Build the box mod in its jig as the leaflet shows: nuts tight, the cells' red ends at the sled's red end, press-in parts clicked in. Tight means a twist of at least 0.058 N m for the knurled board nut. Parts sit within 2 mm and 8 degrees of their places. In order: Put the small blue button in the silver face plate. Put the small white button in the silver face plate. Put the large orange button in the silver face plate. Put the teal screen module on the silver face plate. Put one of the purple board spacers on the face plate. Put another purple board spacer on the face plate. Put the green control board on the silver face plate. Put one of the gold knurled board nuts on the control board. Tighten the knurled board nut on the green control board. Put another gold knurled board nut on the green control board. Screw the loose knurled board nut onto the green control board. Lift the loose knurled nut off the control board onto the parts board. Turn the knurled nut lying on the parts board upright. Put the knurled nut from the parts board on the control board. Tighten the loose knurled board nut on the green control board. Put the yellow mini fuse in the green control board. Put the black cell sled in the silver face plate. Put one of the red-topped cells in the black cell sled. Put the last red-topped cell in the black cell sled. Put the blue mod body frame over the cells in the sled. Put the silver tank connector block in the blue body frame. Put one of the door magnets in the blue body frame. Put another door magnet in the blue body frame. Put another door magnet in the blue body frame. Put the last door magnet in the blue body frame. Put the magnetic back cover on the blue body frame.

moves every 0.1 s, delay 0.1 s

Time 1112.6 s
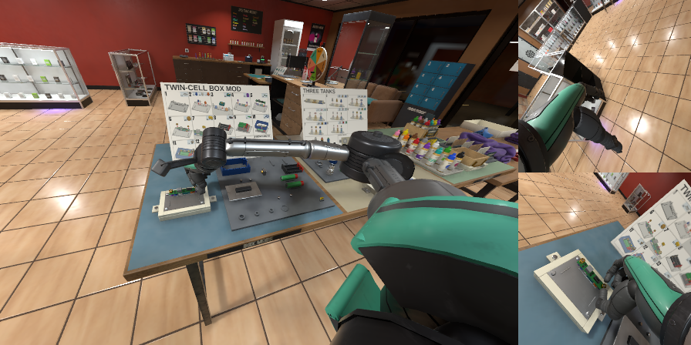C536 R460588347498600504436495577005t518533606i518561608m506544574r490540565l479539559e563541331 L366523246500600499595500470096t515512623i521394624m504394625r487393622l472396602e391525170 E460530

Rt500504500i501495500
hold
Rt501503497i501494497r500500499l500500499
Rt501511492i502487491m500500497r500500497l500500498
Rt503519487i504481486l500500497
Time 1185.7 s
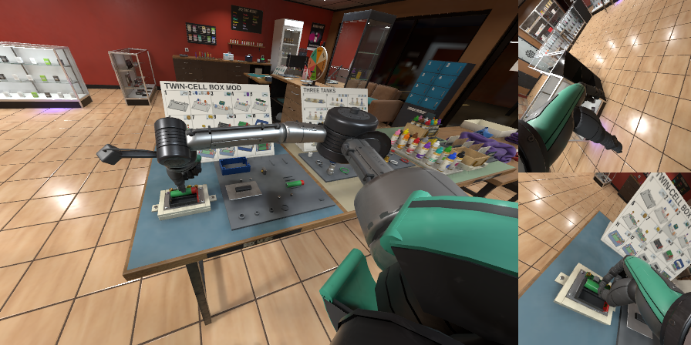C536 R454581338498600503467497594000t516541623i517553624m506544571r490541563l479539557e547531333 L366523246500600499595500470096t515512623i521394624m504394625r487393622l472396602e391525170 E460530

Rt499497501i499505501m500500503r500500502l500500502
Rt500500501i500501500r500500504
Rt500504499i500497499m500500501r500500502l500500501
Rt501505498i501494498m500500497r500501498l500501498
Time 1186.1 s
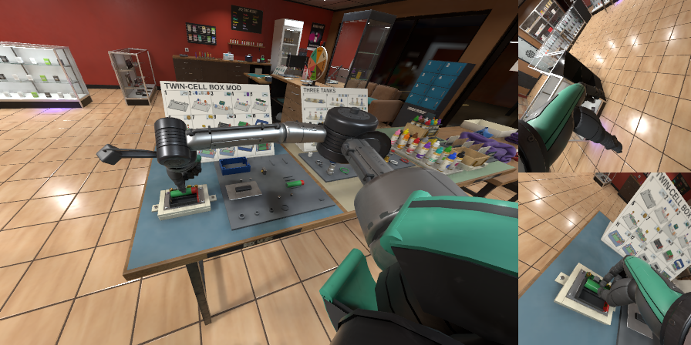C536 R454581338498600503467497594000t515540624i516555624m506544573r490540565l479539558e547531333 L366523246500600499595500470096t515512623i521394624m504394625r487393622l472396602e391525170 E460530

R500501500t501505498r500500497
R500503500t501503499i501496499m500500497r500500497l501501498
R500505500t500503499m500500497r500500497l501501498
R500506499m500500497l500500498
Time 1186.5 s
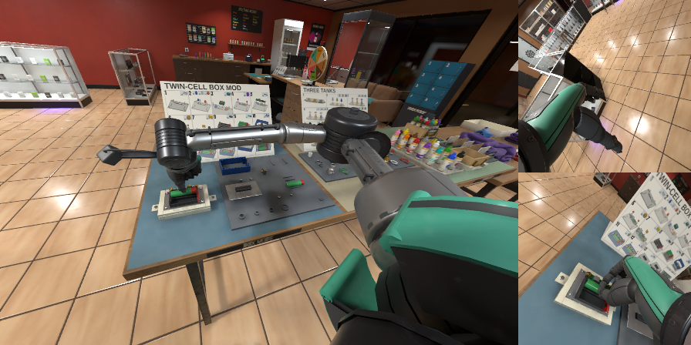C536 R454581338498600503467496594000t515541623i517553624m506544569r490541561l479540556e547531333 L366523246500600499595500470096t515512623i521394624m504394625r487393622l472396602e391525170 E460530

R500506499r500501498
R500507499l500500499
R500508500m500500499r500501499
R500508500m500501498r500501499l500501499
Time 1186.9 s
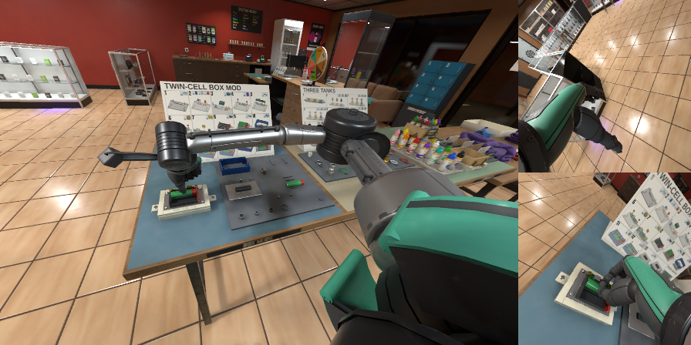C536 R454582338498600503467496594000t515541623i517553625m507544567r490542559l478540554e547531333 L366523246500600499595500470096t515512623i521394624m504394625r487393622l472396602e391525170 E460530

Ri500497499
R500506499t501502499
Rt501502500
hold
R501505499t501504499i501496499
R501500499t501503499i501497499
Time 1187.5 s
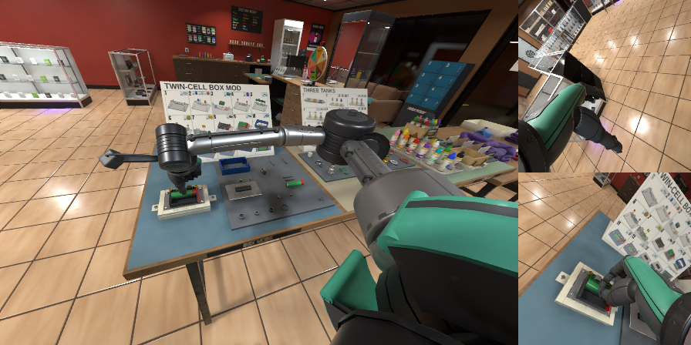C536 R454583339498600503467496594000t515541623i517553624m507545565r490542558l478541553e547532333 L366523246500600499595500470096t515512623i521394624m504394625r487393622l472396602e391525170 E460530

R501493500t501502499i500498499
R508488502t501498500i500500499m500499501r500499501l501499501
R518487505t500492501i499508501m500499505r500498503l500500502
R532490509t500487501i499513501m500499507r500499503l501498505
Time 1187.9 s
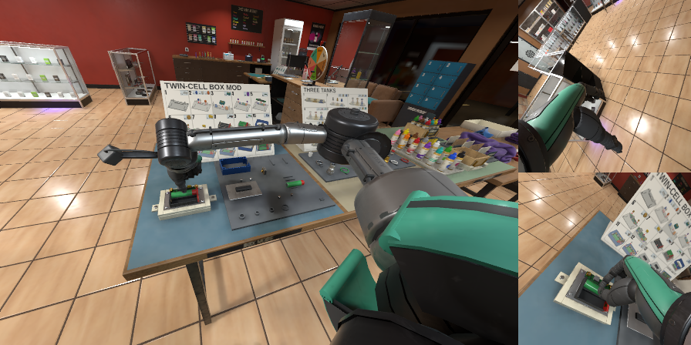C536 R456580339498600503467497594000t515540623i517554624m507544566r490542559l478541554e551531333 L366523246500600499595500470096t515512623i521394624m504394625r487393622l472396602e391524169 E460530

R543493513t499487501i498513501m500500506r500498504l500500503e547499492
R549495515m500499504r500498503l500500502e553500487
R550497514t500496500m500500502r500499503l500500502e554504483
R550498514500499500500i500501500e551505478
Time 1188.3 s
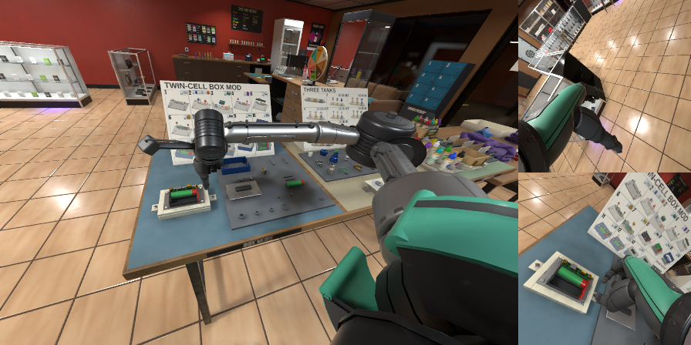C537 R472578342498600503468496595013t515527624i515567625m507544573r490539563l478540557e567532327 L366524246500600499595500469096t515512623i521394624m504394625r487393622l472396602e390526169 E460530

R550501514e552506473
R550500515r500501501
R551501515500500499500r500501501l500499501
R550503514
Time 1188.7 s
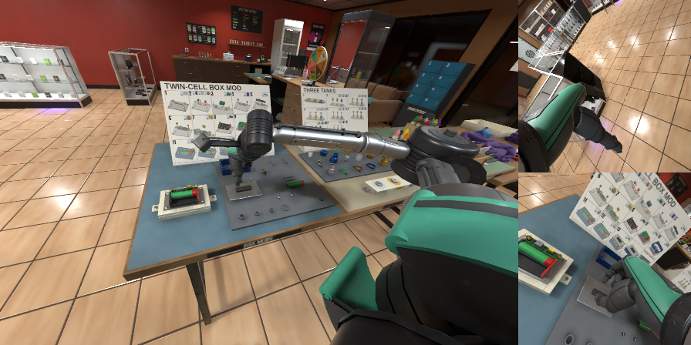C536 R492577350497600503466496594015t515526624i515568625m507544574r490539565l478540559e588533320 L366523246500600499595500470096t515512623i521394624m504394625r487393622l472396602e391524169 E460530

R549503514
R549504515e533508462
R550504515500499500500l501500500e529509460
R550505514e523508461
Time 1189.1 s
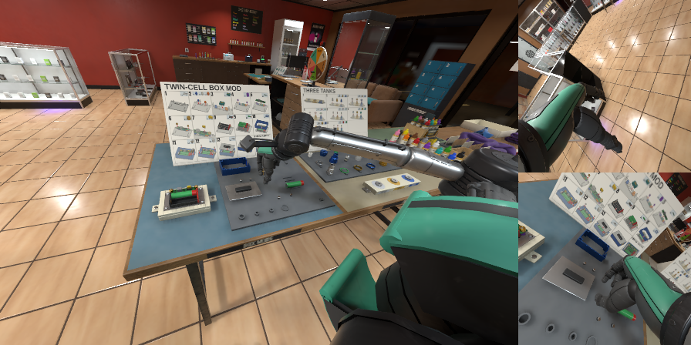C536 R512579357498600504466496594015t515526624i515568625m507544574r490540566l478539560e603536305 L366523246500600499595500470096t515512623i521394624m504394625r487393622l472396602e391525170 E460530

R549505514e521506462
R545508513
R538508511
R528509507
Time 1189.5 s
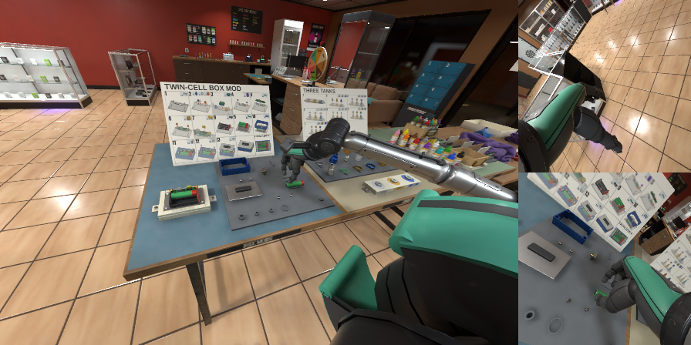C536 R532581363498600504465496594015t515526624i515568625m507544574r490540566l479539560e612539289 L366523246500600499595500470096t515512623i521394624m504394625r487393622l472396602e391525169 E460530

R518508505500499499500
R509506503
R503502501500500500500
hold
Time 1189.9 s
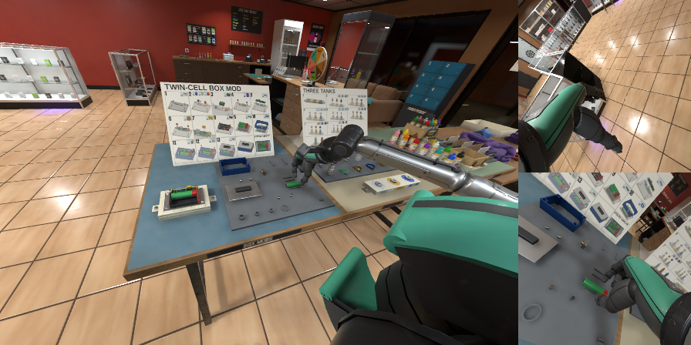C536 R541584365498600504464496593015t515526624i515568625m507544574r490540566l479539560e614539284 L366523246500600499595500470096t515512623i521394624m504394625r487393622l472396602e391525169 E460530

hold
hold
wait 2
R497506501
R494512502t500501500i500499500
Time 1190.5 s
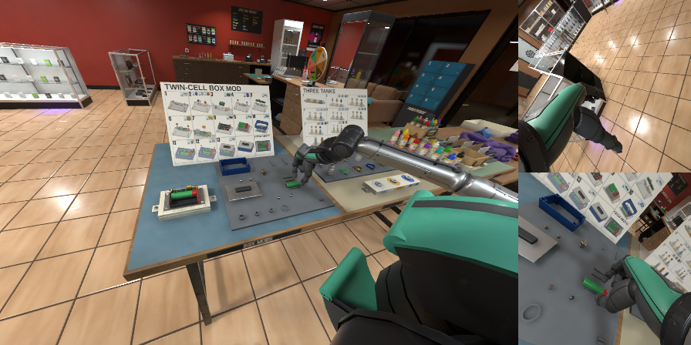C536 R541584365498600504465496593015t515526624i515568625m507544574r490540566l479539560e614539284 L366523246500600499595500470096t515512623i521394624m504394625r487393622l472396602e391525169 E460530

R495514502t500504499i500496499l500500499
R498511501t500501500i500499500l500500499
R500506500t500503500i500498500
R501502499t501506499i501494499m500500498r500500498l500500498
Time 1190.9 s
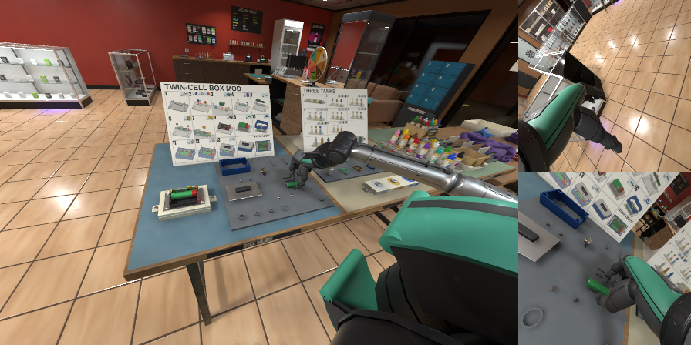C536 R539589366498600503465496593012t515528624i515565625m507544574r490540566l479539559e614539286 L366523246500600499595500470096t515512623i521394624m504394625r487393622l472396602e391525169 E460530

Rt500499500i500501500m499500500r499500500l500500501
Rt500500501i500500501r500500501l500500501
Rt499501501i499503501
Rm500500501
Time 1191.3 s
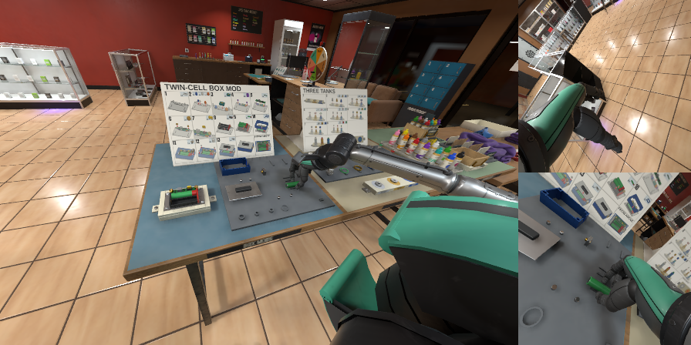C536 R539590366498600504465496593010t515529624i516565626m506544574r490540566l479539559e614538286 L366523246500600499595500470096t515512623i521394624m504394625r487393622l472396602e391525170 E460530

Rt500505500
Rt500505500i500501500
Rt500501500i500498500
Rt501504498i501494498m500500499r500500499l500500499
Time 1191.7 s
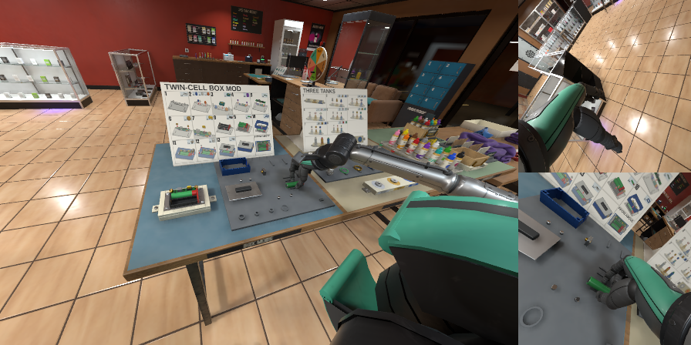C536 R539590366498600504465496593007t515533625i515566626m506543574r490540566l479539560e614538286 L366523246500600499595500470096t515512623i521394624m504394625r487393622l472396602e391525170 E460530

Rt501508497i501490497m500500497r500500497l501500497
Rt501511497i501489497
Rt501510497i501491498m500500497r500500497l501501497
Rm500500497r500500497l501500497
